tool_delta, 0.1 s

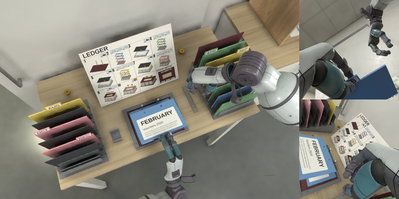R 191 864 389, 2 100 0, -90 2 43, 13, tips 21 41 153, 34 75 155, 9 75 154. L 64 980 223, -32 -3 95, -4 100 1, 0, tips 22 -48 152, 31 -68 154, 3 -67 153. Base. Camera 1114, -1 93 38, 100 1 0

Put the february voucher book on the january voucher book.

R500500500500500500501t500500500i500500500m500500501 L501503521506501499500t503476489i498517493m502511494 B500500500
